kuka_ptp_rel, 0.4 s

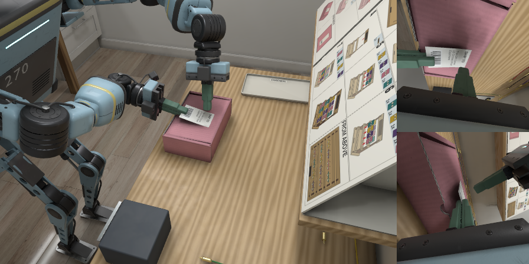R joints 105 6 -107 99 -1 -93 17, 585 39 85, 98 0 -21, 21 0 98, 0. L joints 123 16 -103 60 117 -64 -51, 657 48 116, 11 -40 -91, 99 5 10, 0. Torso joints 413. Base. Camera 879 -624 682, -26 68 -69, 95 32 -3

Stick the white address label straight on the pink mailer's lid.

R: PTP_REL {A1 -0.30, A2 -0.60, A3 0.12, A4 -0.71, A5 0.17, A6 -0.66, A7 0.04}
R: GRIP(0.0)
L: PTP_REL {A1 -1.31, A2 -0.35, A3 -2.05, A4 -0.25, A5 0.73, A6 2.50, A7 -0.95}
